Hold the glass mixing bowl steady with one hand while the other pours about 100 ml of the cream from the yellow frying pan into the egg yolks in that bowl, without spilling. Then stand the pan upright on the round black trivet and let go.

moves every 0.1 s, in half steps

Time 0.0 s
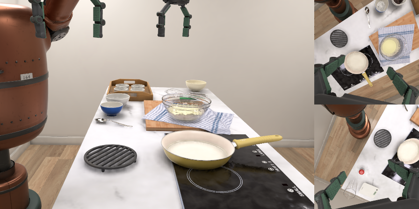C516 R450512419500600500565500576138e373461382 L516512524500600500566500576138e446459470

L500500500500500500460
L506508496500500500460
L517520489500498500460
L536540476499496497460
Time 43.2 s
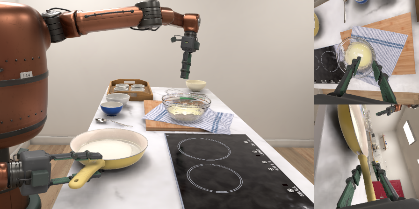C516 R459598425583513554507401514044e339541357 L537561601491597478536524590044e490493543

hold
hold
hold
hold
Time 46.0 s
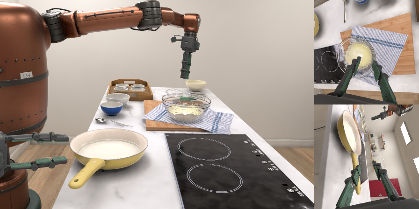C516 R441581413583513553507401513045e320521350 L537561601491597478536524590044e490493543

hold
hold
hold
hold
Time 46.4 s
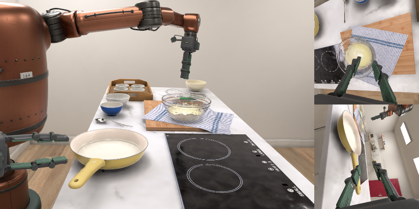C516 R441581413583513554507401513045e320521350 L537561601491597478536524590044e490493543

hold
hold
hold
hold
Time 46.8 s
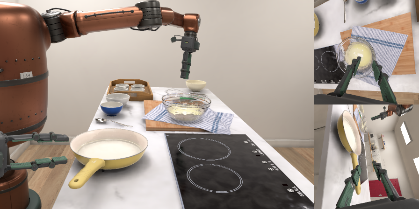C516 R441581413583513554507401513045e320521350 L537561601491597478536524590044e490493543

hold
hold
hold
hold
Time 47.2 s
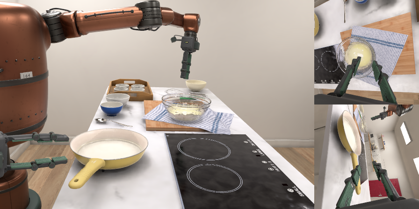C516 R441581413583513554507401513045e320521350 L537561601491597478536524590044e490493543

done
